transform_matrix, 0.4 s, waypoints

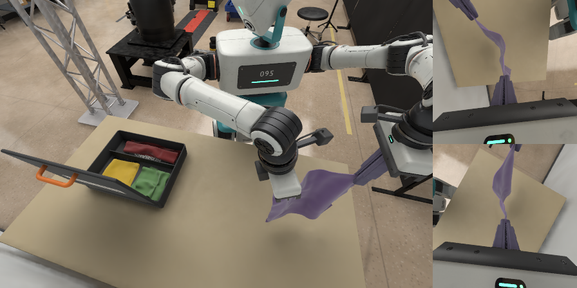R 556 -53 302, 0 27 -96, 100 -1 0, 2. L 557 140 337, 0 1 -100, -95 31 0, 2. Base. Camera 746 -230 780, -61 4 -79, 10 99 -2
right matrix: 0.014 1.000 -0.001 0.556 0.963 -0.013 0.270 -0.053 0.270 -0.005 -0.963 0.302; gripper: 0.002
left matrix: -0.315 -0.949 0.002 0.557 -0.949 0.315 0.005 0.140 -0.006 -0.001 -1.000 0.337; gripper: 0.002
base: 0.000 0.000 0.000

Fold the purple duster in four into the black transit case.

right matrix: 0.007 1.000 0.002 0.573 0.996 -0.007 0.084 -0.057 0.084 0.001 -0.996 0.307; gripper: 0.000
left matrix: -0.088 -0.996 -0.001 0.572 -0.996 0.088 0.006 0.147 -0.006 0.002 -1.000 0.318; gripper: 0.000
